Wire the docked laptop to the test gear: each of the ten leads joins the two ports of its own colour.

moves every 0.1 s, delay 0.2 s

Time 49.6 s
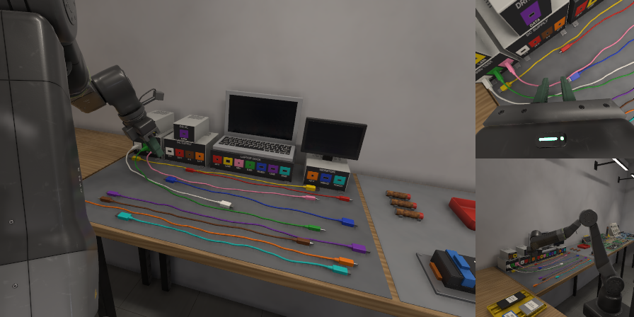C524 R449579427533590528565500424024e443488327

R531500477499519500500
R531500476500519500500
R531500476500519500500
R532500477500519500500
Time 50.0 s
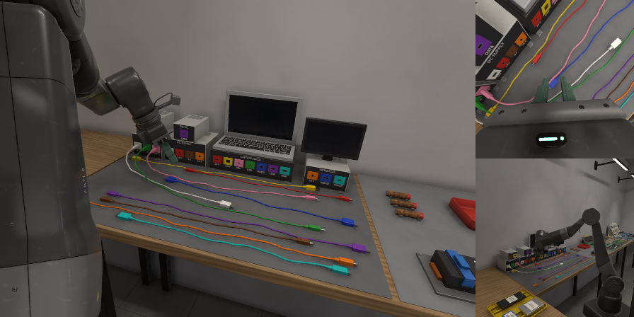C524 R462579417539590518541500409024e447486324

R531500476500519500500
R531500476500519500500
R531500476499519499500
R531501477499518499500
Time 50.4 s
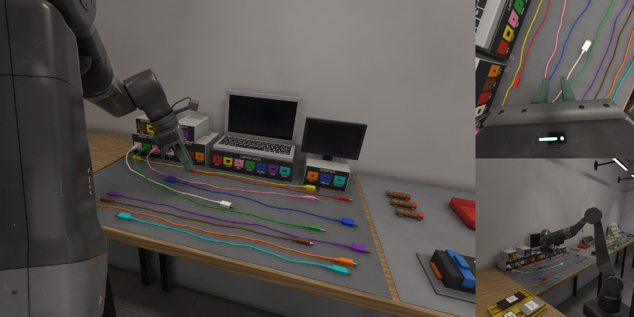C524 R476579407543590506513500401024e451485322

R530501477500518500500
R530503477500518500500
R528505479500518500500
R523506483500515500500
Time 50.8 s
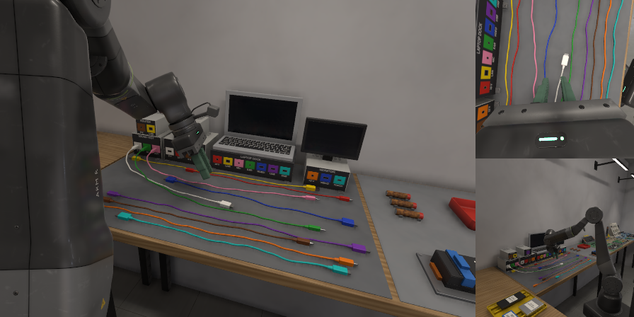C524 R490580398543590493485500401024e455485321

R516505487500510500500
R509503492500506499500
hold
R501499499
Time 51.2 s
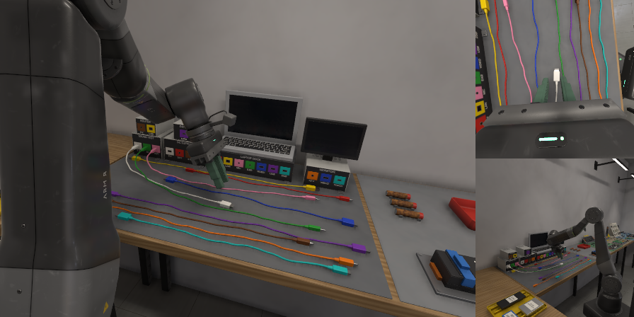C524 R498582393541590486468500405024e458485322

R500499499
hold
R501504498500501500500
R502512497500504501500
R504519496500505501500
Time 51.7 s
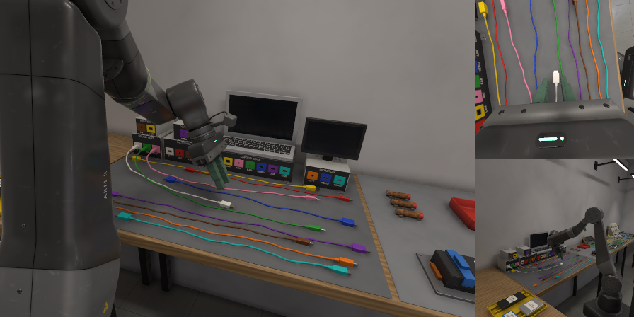C524 R498583392541590486467500406024e458485323

R505523496500503500500
R503522497500502500500
R501517498
R501510498
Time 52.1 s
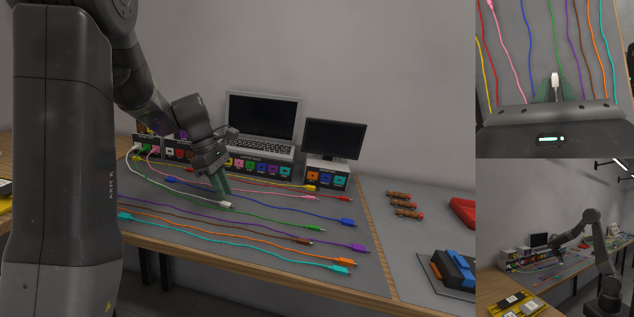C524 R500592391540590483462500407024e459487328

R501504499
hold
hold
R500499499500500500476
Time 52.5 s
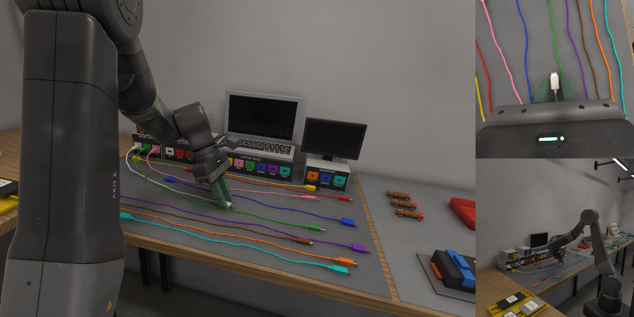C524 R500595391540590483462499408024e459488329

hold
hold
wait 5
R500490499500496500500
R499480500500492500500
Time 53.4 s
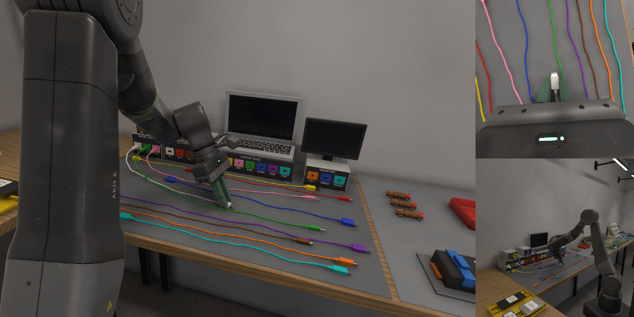C524 R500595391540590483462499408016e459488329

R497473502501488500500
R494471505501485500500
R486478511500483500500
R479488517500482499500
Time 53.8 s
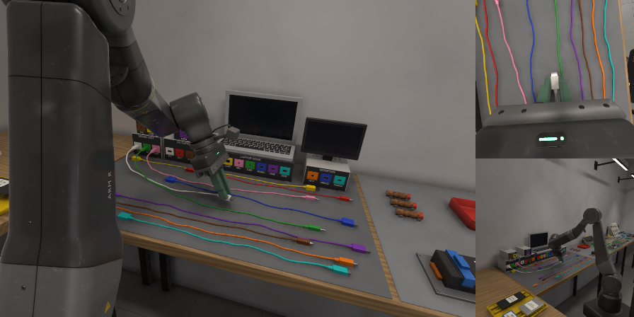C524 R499587392542590489475500403016e458485321

R476495522500482499500
R475498523500482500500
R475499523500482501500
R474498522500481501500
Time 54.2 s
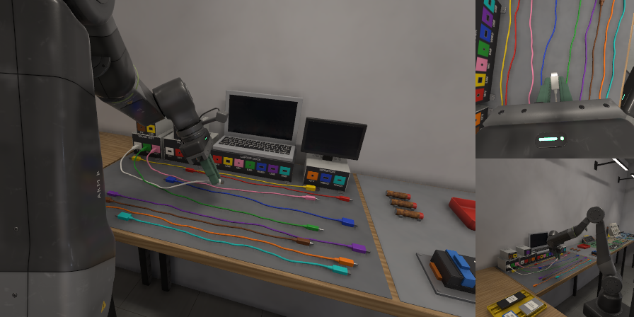C524 R490582400544590501502500400016e455484320

R474498522500481500500
R474498523501482500500
R474499523501482501500
R475498522500482501500
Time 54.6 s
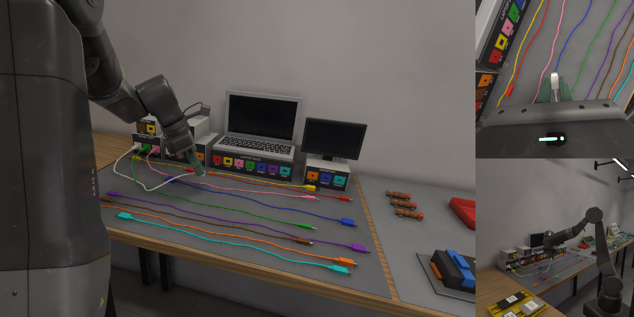C524 R478581410542590513530499405016e451485322

R475498522500482500500
R474498522501482500500
R475498522501481500500
R475497522500481500500
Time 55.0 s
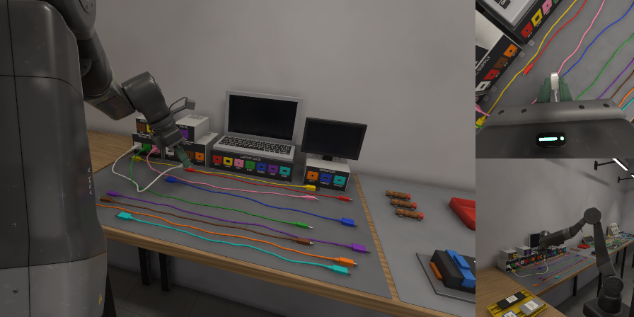C524 R466581420537590523555499416016e448486325

R475498523500482501500
R474498523500482501500
R475498522501482500500
R476498522501482500500
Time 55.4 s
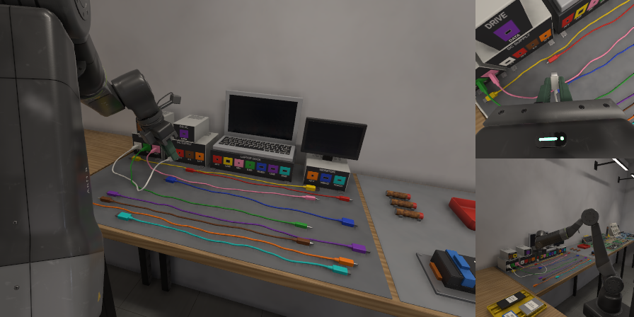C524 R456580429529590532574500433016e446488328

R479503523500481500500
R484508523500482501500
R494514522501485501500
R503516520501488500500
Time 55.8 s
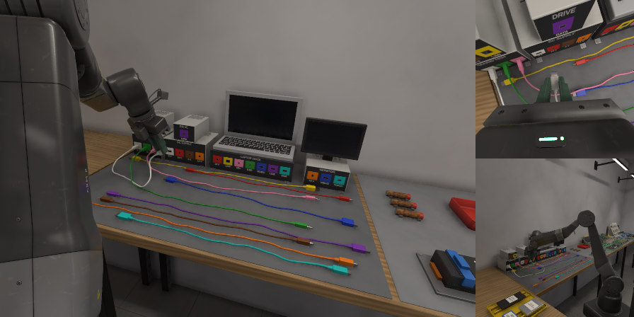C524 R444581440518590539591499459016e443492334

R506512517500493500500
R506505514500497500500
R503500508
hold
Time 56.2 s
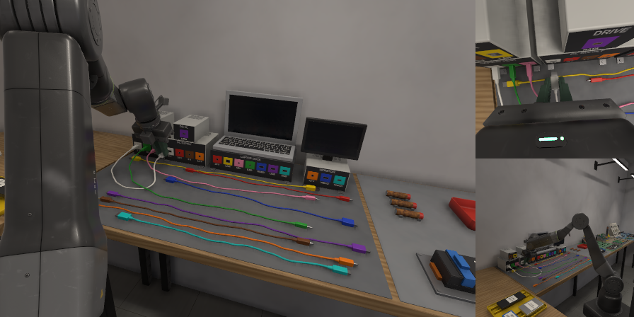C524 R444587449512590542596500473016e443495342

hold
hold
R502499502
R503499507
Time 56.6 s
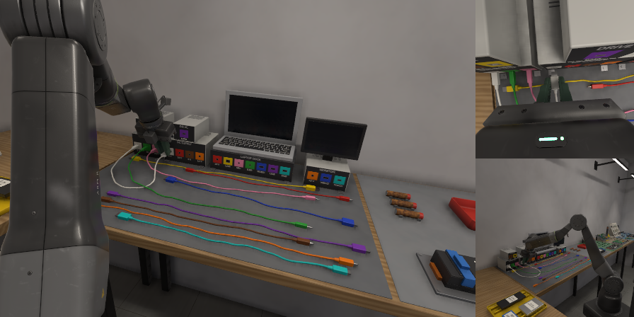C524 R445587450512590542596500474016e443496342

R504499509
R503499507
R502499504
hold
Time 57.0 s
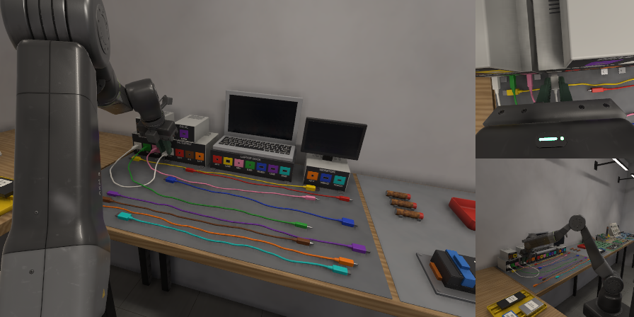C524 R446587453512590541596500474016e443498345

hold
R502499504
R503499507
R503499508
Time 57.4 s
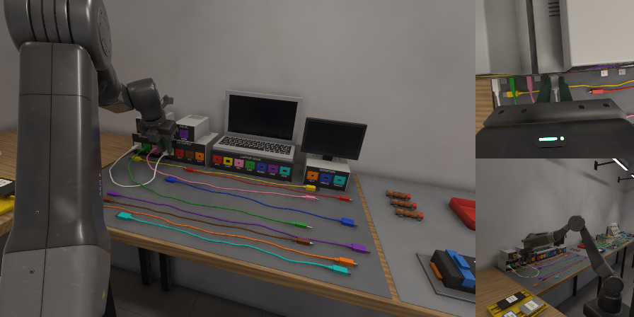C524 R446587454512591541596500473016e443498345

R503499508
hold
R503499508
hold
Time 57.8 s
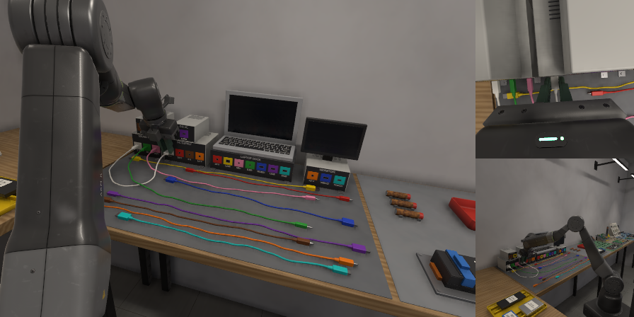C524 R446587455511591540596499474016e443499347

hold
R501499503
R500499499
R500499498
hold
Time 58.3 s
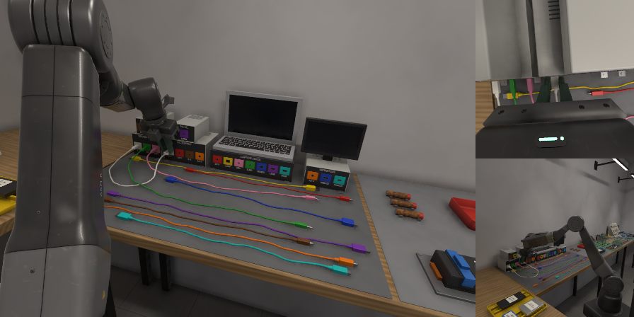C524 R446587455512590541596500473016e443498346

hold
R501499498500500500510
R501499498500500500508
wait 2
R499494496
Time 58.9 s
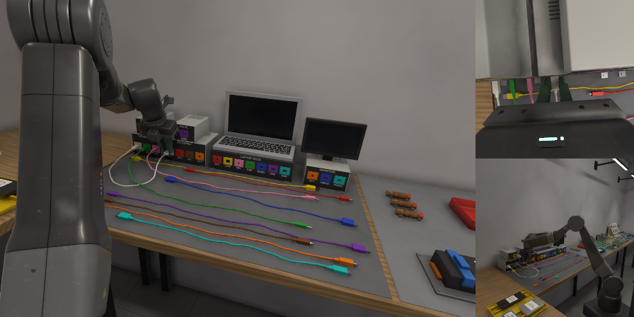C524 R446587455512590542596500474025e443498345

R497487492
R495481483
R492478472
R492481469501497500500
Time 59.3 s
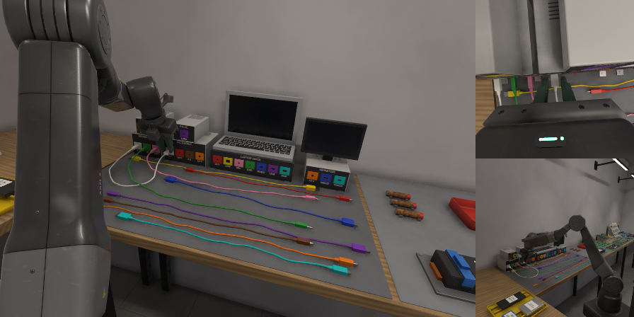C524 R445584452512590542596500474024e444495341

R496489474500490500500
R501496482500485500500
R504499490500483500500
R505500495500483500500
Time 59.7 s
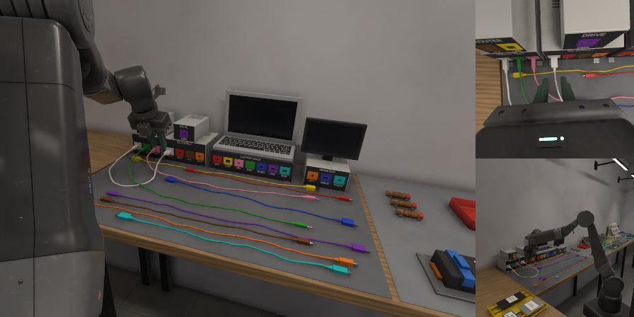C524 R443578442509590543598500480024e445490332

R506502497500483500500
R506501496500483501500
R506500496500482500500
R506500496500482500500
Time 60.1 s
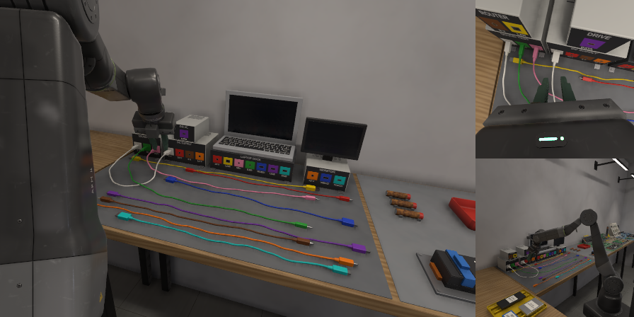C524 R445578439496590544600500509024e449488328

R506501496500483500500
R506501496500483500500
R506500496500482500500
R509502500500483500500
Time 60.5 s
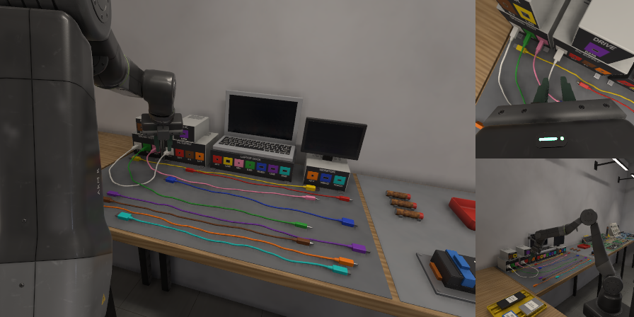C524 R448579437485590541594500535024e452488329

R516505508500486500500
R518506514500490500500
R515505514
R509503509
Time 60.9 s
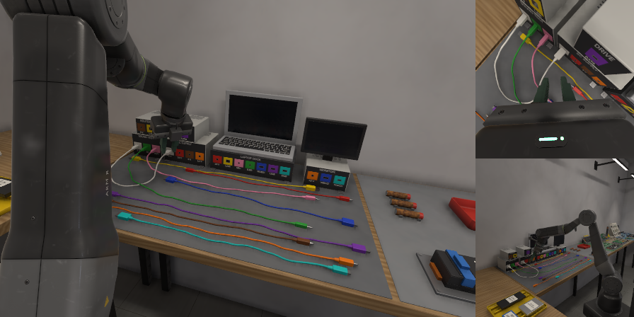C524 R453581440475590536583500556024e456491335

R504501503
hold
hold
hold
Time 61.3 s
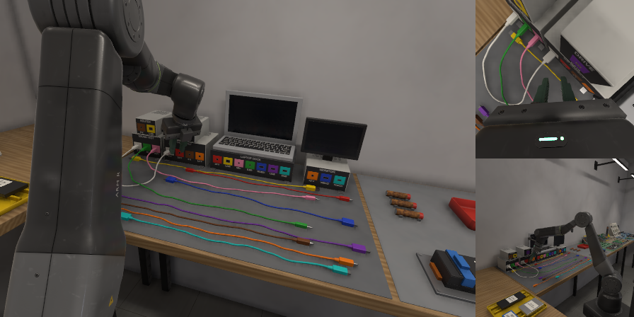C524 R456582444475590535582500558024e457492338

R498508502
R497517505
R497524505
R498525502
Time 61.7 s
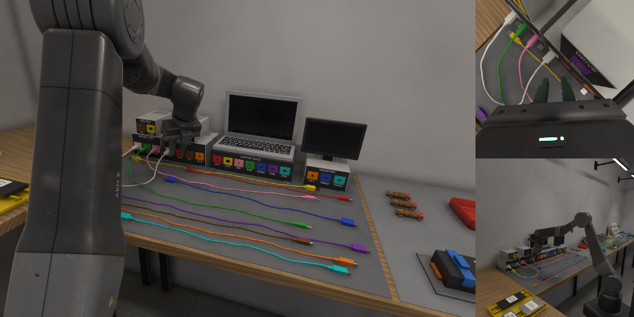C524 R455586445475590535582500558024e456494340

R499521500
R500515499
R500507499
hold
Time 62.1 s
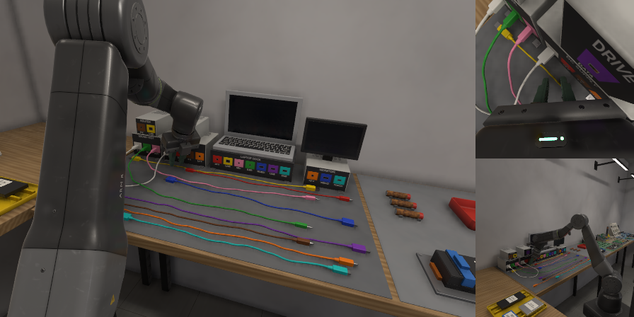C524 R455595446475590535582500558024e456496344

R500502499500500500476
hold
hold
hold
hold
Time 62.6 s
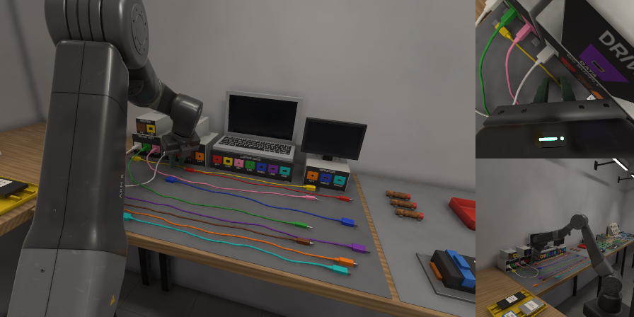C524 R455596446475590536582500557020e456496345

hold
R501497496499499500500
R502490493499498500500
R508485489500495500500
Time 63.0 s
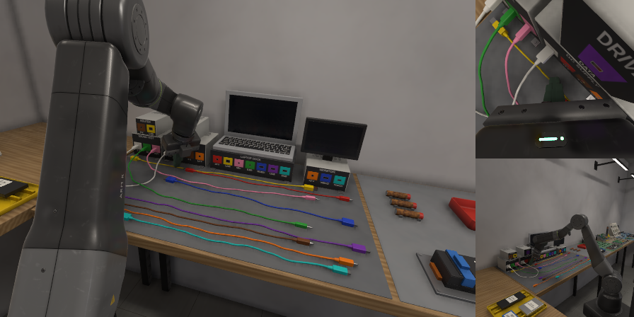C524 R455596446475590536582500558000e456496345

R515484484500492500500
R521489480500490500500
R525493478500489500500
R527497476500490500500
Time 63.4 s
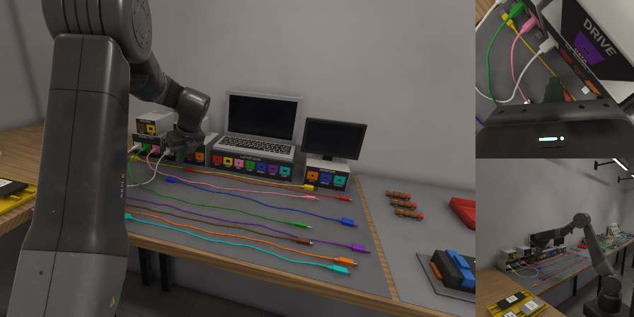C524 R461590440471590533575500566000e460493340

R527499475500492500500
R526499474500492500500
R526500474500492500500
R525503475500493500500
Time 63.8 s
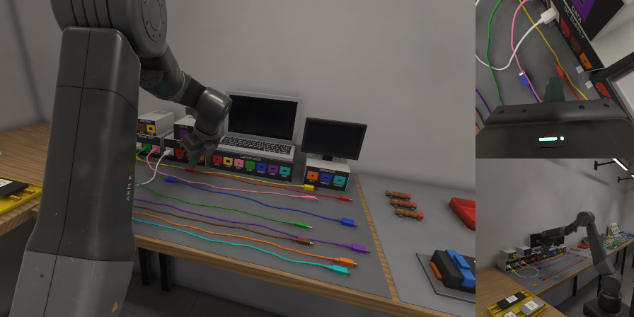C524 R473589430467590528565500576000e465491336

R524505476500494500500
R520507479499495500500
R515508485500496500500
R509506491500498500522
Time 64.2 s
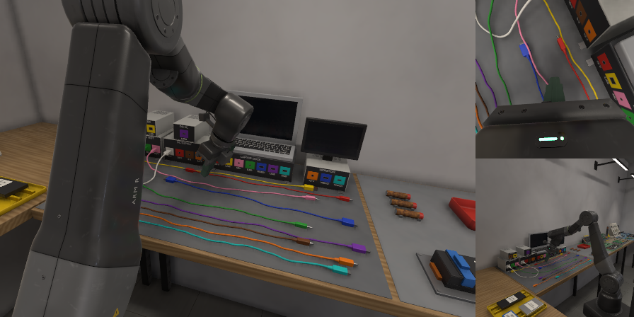C524 R483592420464590525557500582000e470490333

hold
R500500498
hold
R500499499
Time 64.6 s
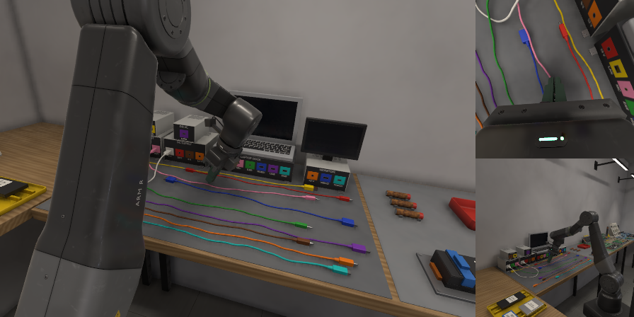C524 R486593418463590524556500583022e472491333

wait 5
R499499499
hold
hold
hold
R500490499
R499479500500500499497
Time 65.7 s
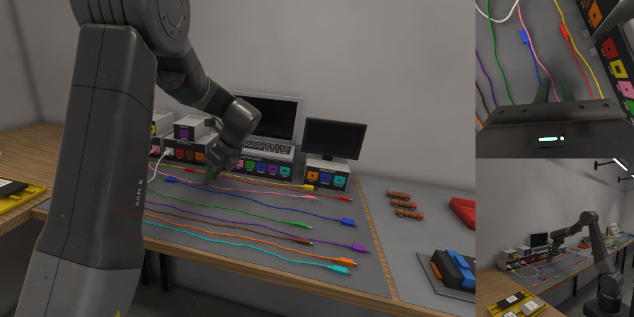C524 R486593418463590524556500583022e471491333

R492470505500504499500
R483467512500508500500
R472476519500512500500
R462490525500515501500
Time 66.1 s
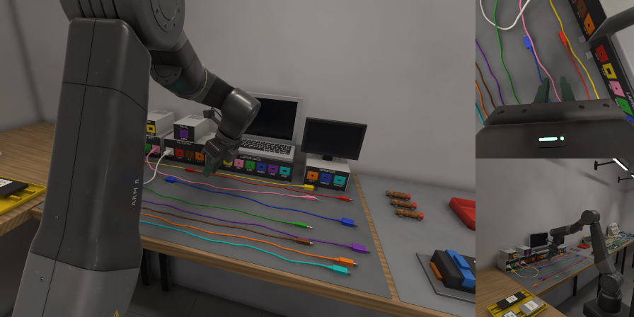C524 R483584420465590526559500580022e468488328

R457498528501516501500
R459501529501514500500
R465504530500510500500
R472507530500506500500
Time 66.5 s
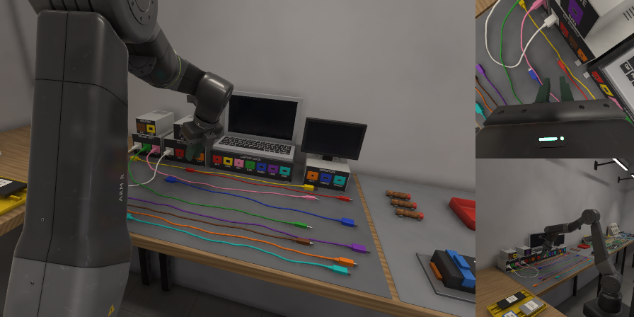C524 R467580431471590533576500566019e460488330

R481507525501503500500
R488504516
R495501507
hold
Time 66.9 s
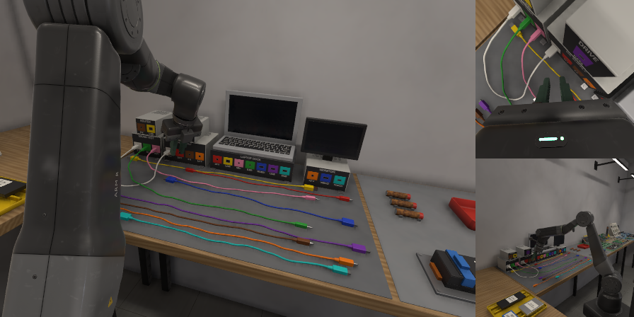C524 R456582442475590535581500559019e457492337

R500499499
hold
R500501499
R500509501
R499518504
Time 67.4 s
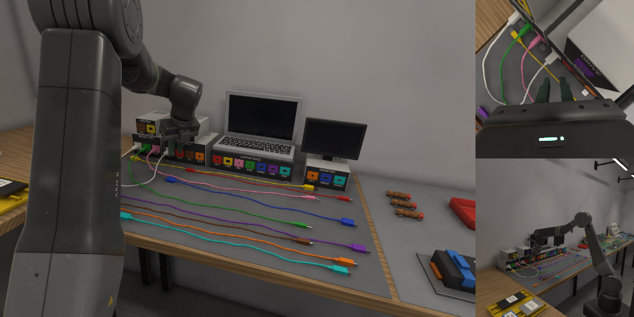C524 R454583444474590535581500559019e456493339

R497523505
R497523503
R498519501
R500513500
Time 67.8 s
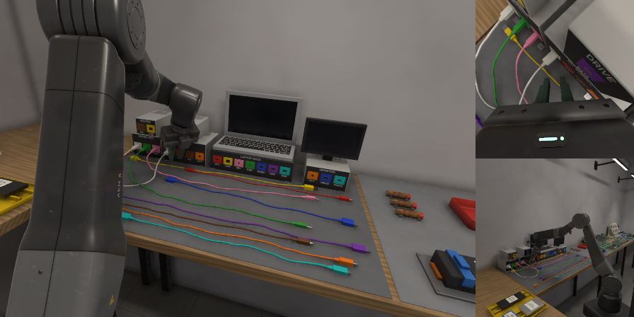C524 R453591446474590535581500559019e456496344

R500506499
hold
R500500498
R500500498500501500481
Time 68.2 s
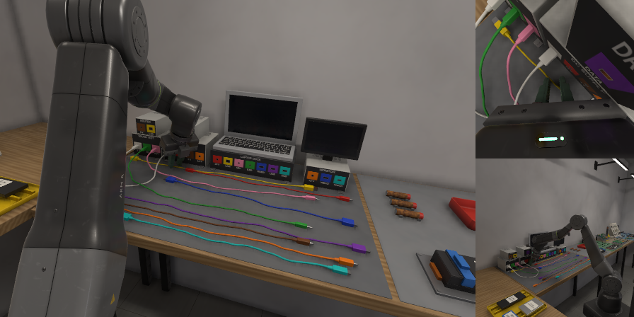C524 R453596446474590535581500559019e456497346

hold
hold
hold
hold
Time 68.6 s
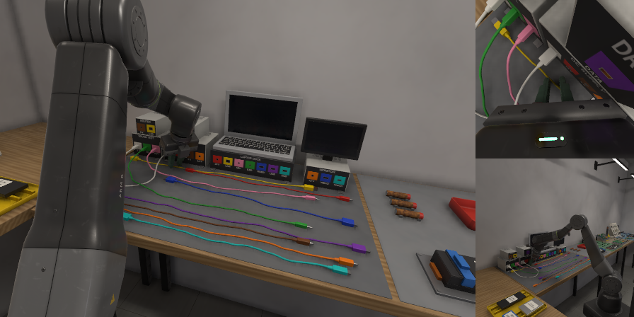C524 R453596446474590535581500559003e455497345

hold
R501499499
R501494499
R502489499
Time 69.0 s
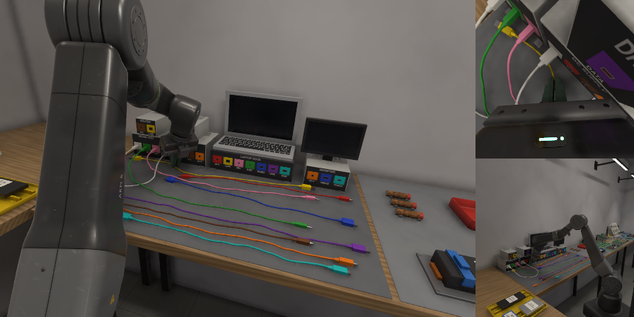C524 R453596446474590535581500559002e455497345

R502486498
R501487498
R500491499
hold
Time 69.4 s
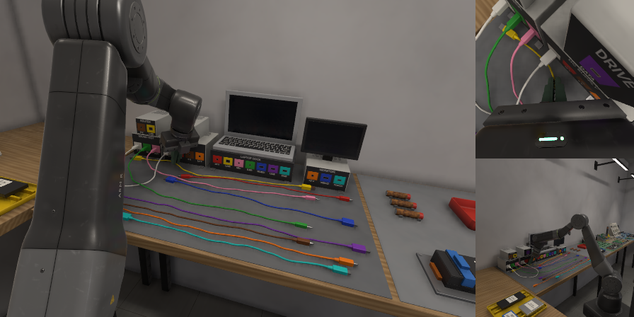C524 R454592446475590535581500559002e456496344

hold
hold
R503499496500496500500
R506498492500493500500
R508497490500491500500
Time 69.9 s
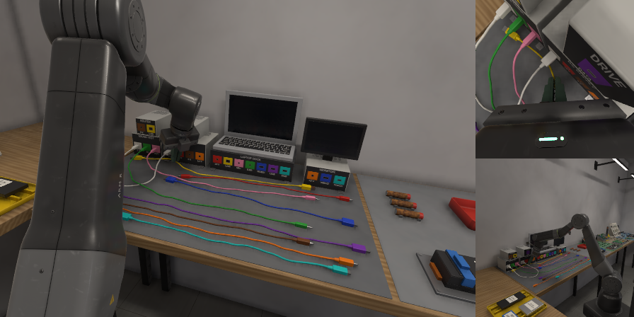C524 R454591446474590535581500559002e456495343

R509496488500489500500
R509497488500488500500
R510497488500488500500
R514497486500488500500
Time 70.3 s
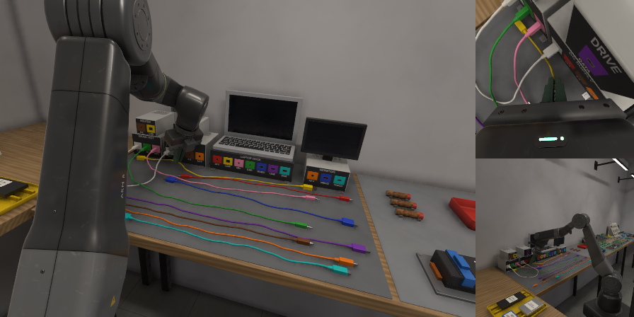C524 R457590442469590531571500571002e459495342

R519498484500488500500
R525499481500488500500
R531500479500488500500
R533500479500488500500
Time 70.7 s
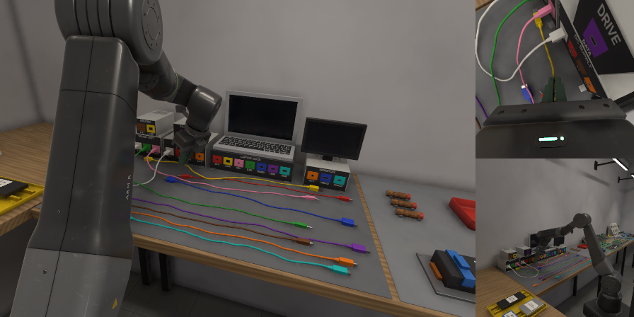C524 R463590437465590526558500581002e462494342

R533500479499489500500
R532503480499491500500
R529507483500493500500
R523509487500495500500
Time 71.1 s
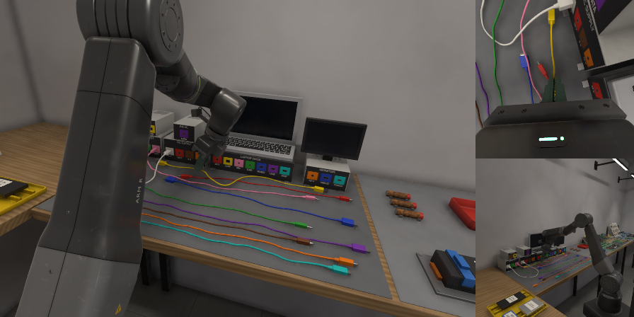C524 R479590428460590518542500591002e471495341

R516509491500497500520
R508505495
hold
hold
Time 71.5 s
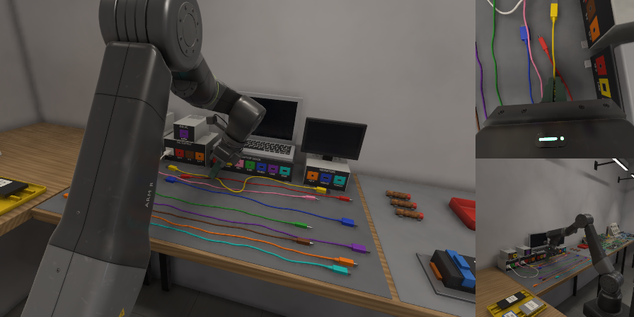C524 R488594424459590515535500594002e475496342

hold
hold
hold
hold
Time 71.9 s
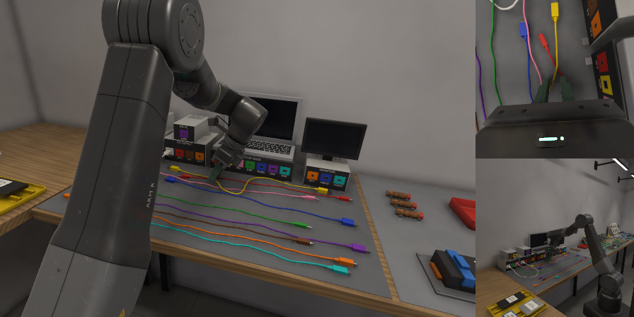C524 R488594423459590515535500594022e475496342

R500491499
R499481499
R495471501500501500500
R489467505500503500500
R476474510500507500500
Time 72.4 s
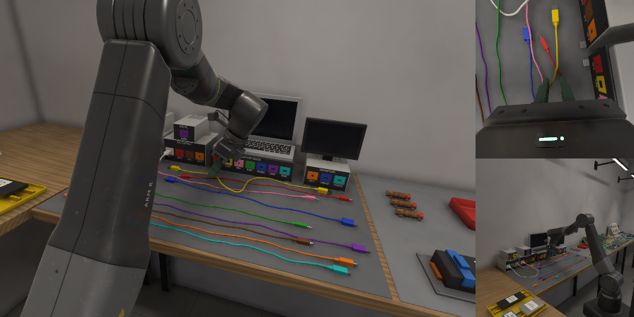C524 R487587424459590515536501593022e474494339

R463486514500509500500
R457495517500510500500
R458500518500509500500
R462504519500506500500
